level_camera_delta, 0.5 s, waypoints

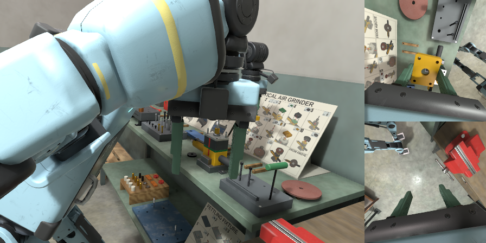R 42 149 354, -1 100 -1, 100 1 -4, 68. L 238 188 929, 1 100 0, -91 1 -42, 58. Base. Camera 407, 2 24 97, 100 -7 0

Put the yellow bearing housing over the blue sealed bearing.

R500500500500500500500 L413508534500494500490 B500500500
